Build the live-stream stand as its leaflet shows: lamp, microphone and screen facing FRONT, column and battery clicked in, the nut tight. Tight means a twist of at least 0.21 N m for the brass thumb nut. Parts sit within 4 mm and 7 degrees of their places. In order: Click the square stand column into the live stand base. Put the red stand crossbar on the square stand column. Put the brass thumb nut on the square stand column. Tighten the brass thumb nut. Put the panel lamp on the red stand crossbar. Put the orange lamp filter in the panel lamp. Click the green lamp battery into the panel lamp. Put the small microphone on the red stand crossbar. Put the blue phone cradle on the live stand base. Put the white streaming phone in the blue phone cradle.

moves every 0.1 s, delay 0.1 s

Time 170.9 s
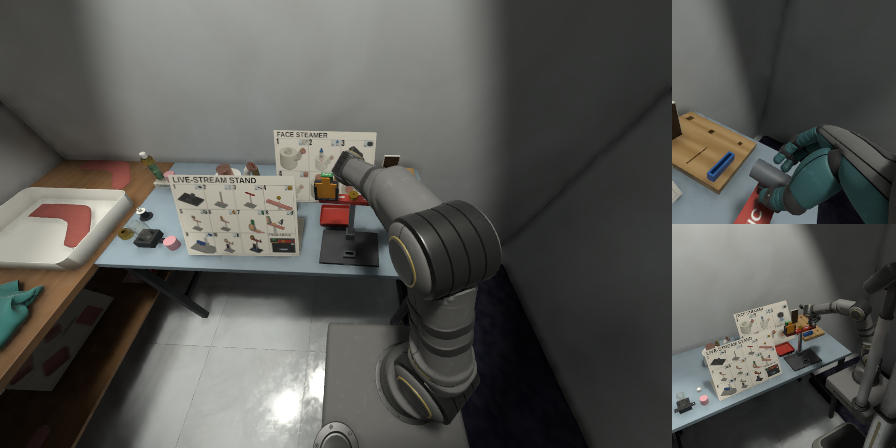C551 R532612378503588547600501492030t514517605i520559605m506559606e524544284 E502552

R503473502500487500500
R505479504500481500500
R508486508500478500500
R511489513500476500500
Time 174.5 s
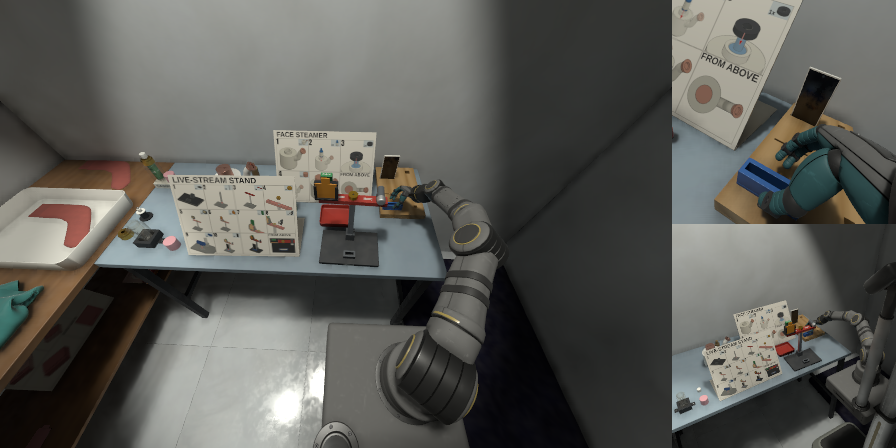C551 R558663416455589502505500600039t513514605i520565605m506565605e571594317 E502552

R500509500t500505500i500494500m500495500
Rt500504500i500494500m500495500
R500501500t500504500i500494500m500495500
Rt500505500i500494500m500495500
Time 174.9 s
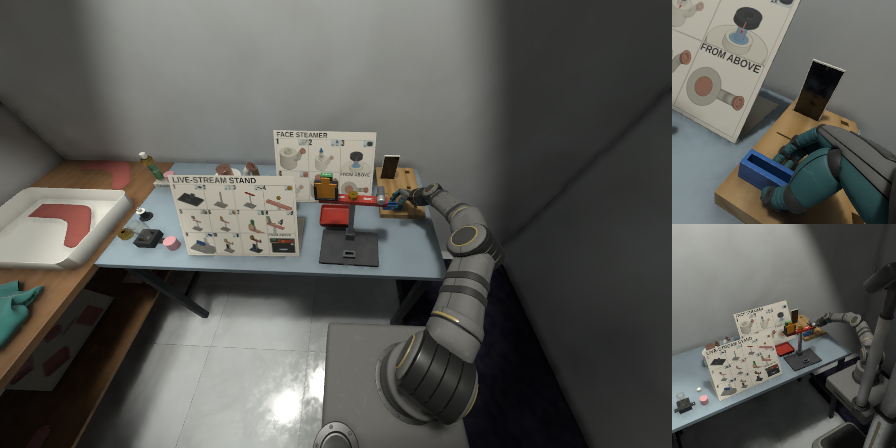C551 R558667416455589502505500600025t513520605i520557606m506558605e571596317 E502552

Rt500505500i500494500m500495500
Rt500500499i500499500m500495500
Rt500503499i499497499m500499500
Rt501509498i499495499m500498499
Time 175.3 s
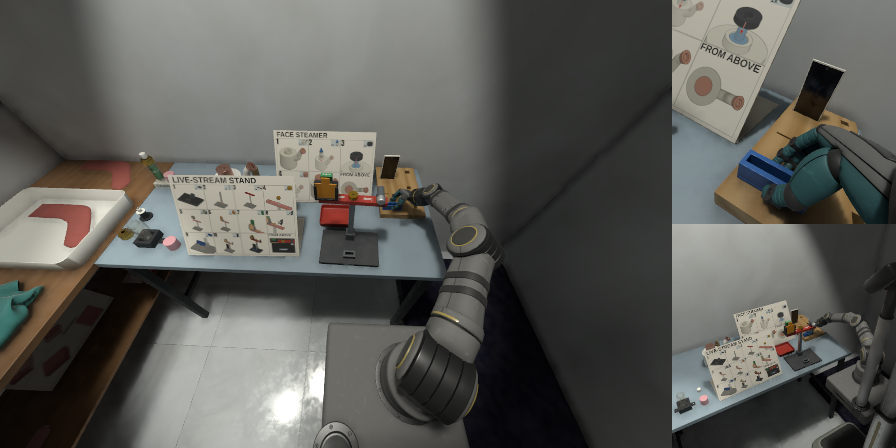C551 R558667416455589502505500600020t513521605i521553606m506554606e571597317 E502552

R500498500t501515497i499493498m499496498
R500496500t501516496m499495498
R500493500i499491497m499493497
R500490500m500493497
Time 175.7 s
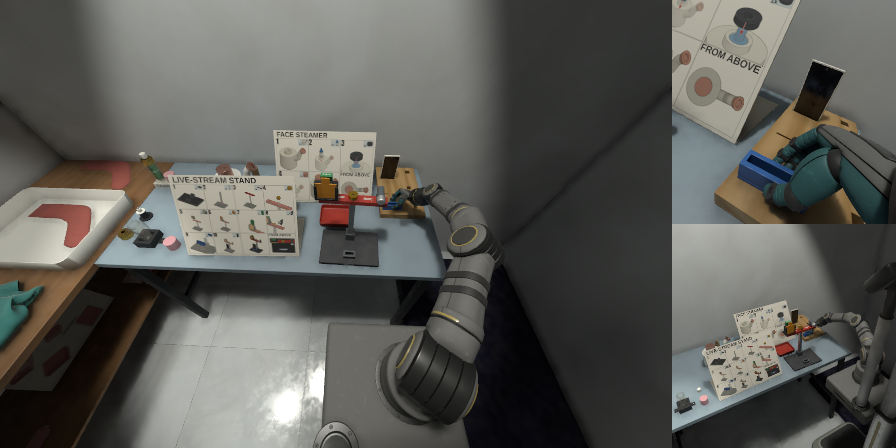C551 R558666416455589502505500600018t512523605i520553606m505554605e571596317 E502552

R500487499
R500485499t502515496
R500484499
R501484500
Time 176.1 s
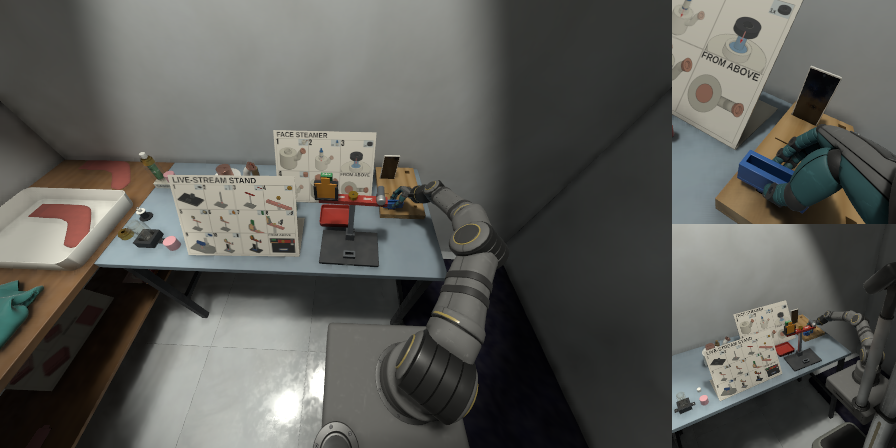C551 R558663416455589502505500600017t512523605i521552606m506553605e572594317 E502552

R501489500
hold
hold
R500499500
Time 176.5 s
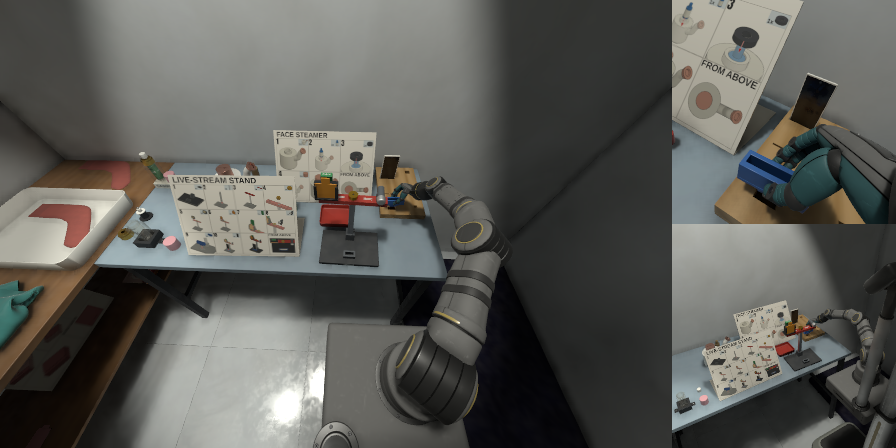C551 R558659416455589502505500600017t512523605i521552606m506553605e571591316 E502552

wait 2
R498497492
R497494482
R493489466
R489485452
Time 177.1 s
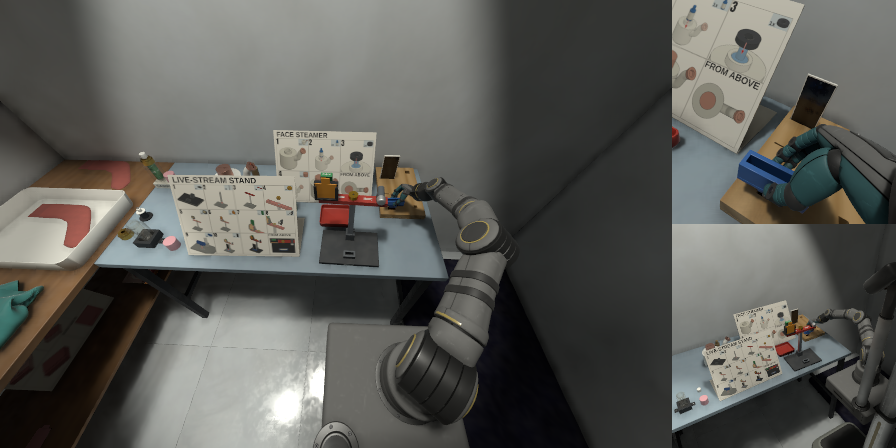C551 R557659414455589502505500600017t512523605i521552606m506553605e573589314 E502552

R483483442499501501500
R477483436
R470486435499502501500
R463488436
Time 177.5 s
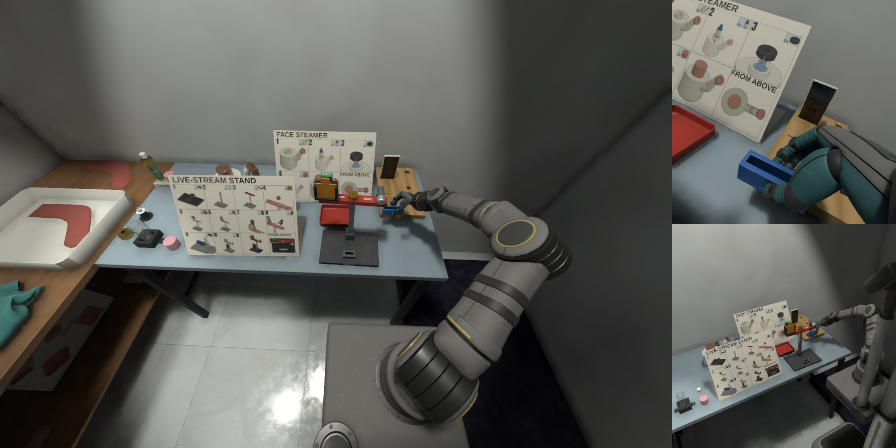C551 R552653396454589503506500600017t512523605i521552606m506553605e578574303 E502552

R456491440499501500500
R451494445498501500500
R446497450
R443500454499501501500t503515496
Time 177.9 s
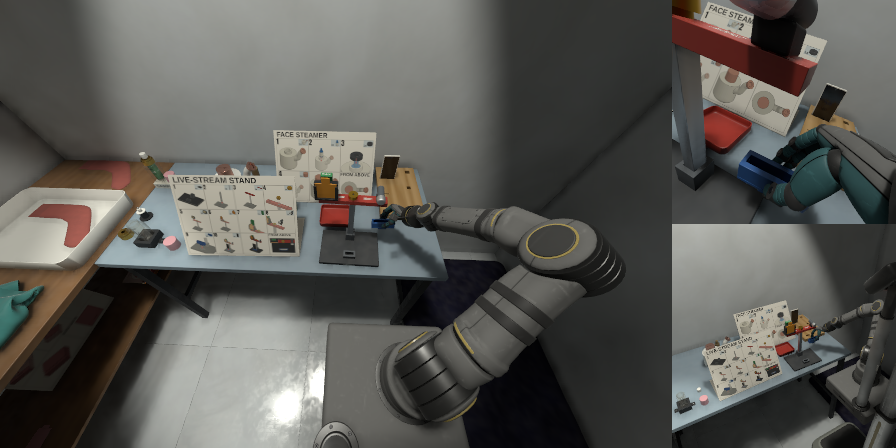C551 R540651380455589504508500600017t512523605i521552606m506553605e577562292 E502552

R440503458499501501500
R440508462499502501500
R446515468
R456522475
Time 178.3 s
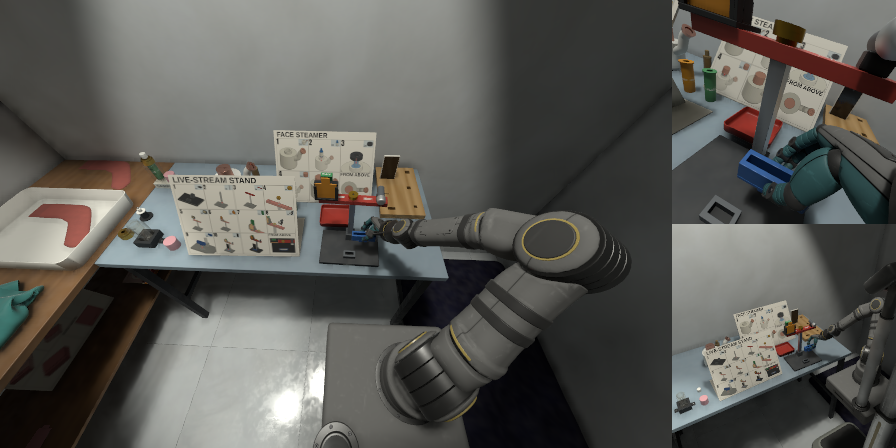C551 R521651366454589504510501600017t513523605i521552606m506553605e570555290 E502552

R472524484499501500500e490509523
R485523492e496512520
R494515497e499509513
Re501506507
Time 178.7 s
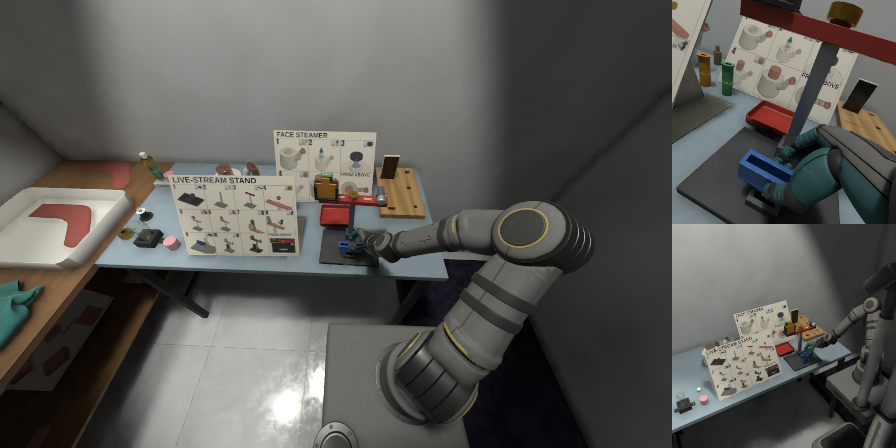C551 R510659360454589504511502599017t513523605i521552606m506553605e566557297 E502552

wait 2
R501500500
hold
R501502500
R501504501501498500500
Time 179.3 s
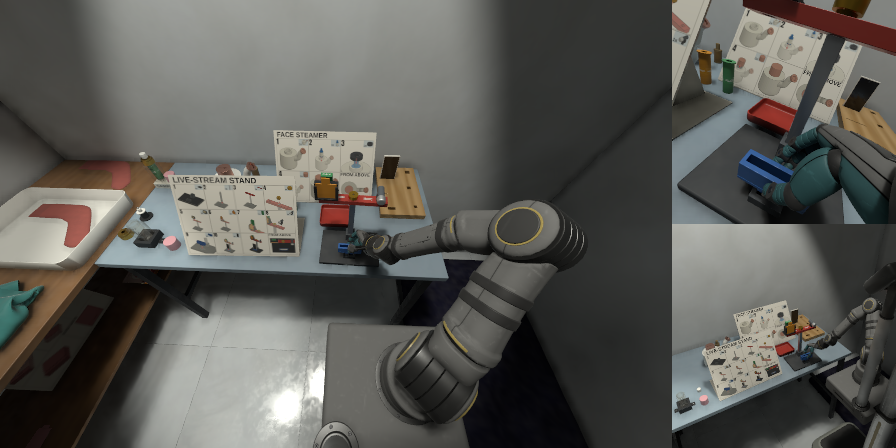C551 R509660359454589503511502599017t513523605i521552606m506553605e567558298 E502552

R501507502
R501507502
R500507501
R500506500
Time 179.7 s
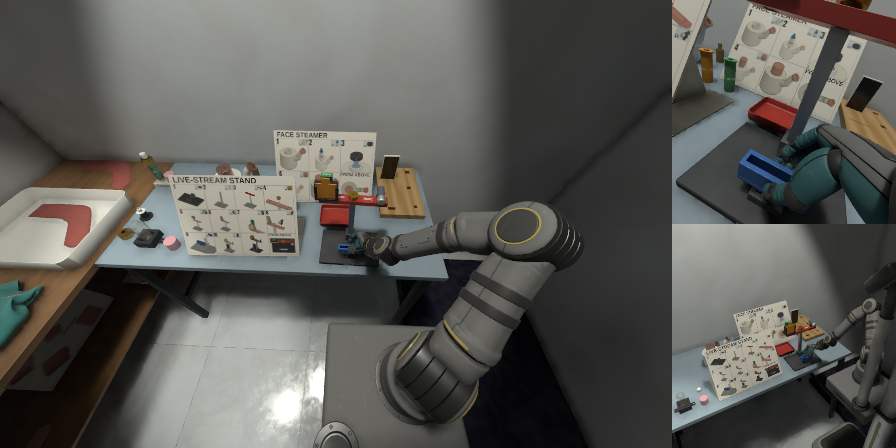C551 R510662360454589503509501600017t513523605i521552606m506553605e568560300 E502552

R500505500
hold
hold
hold
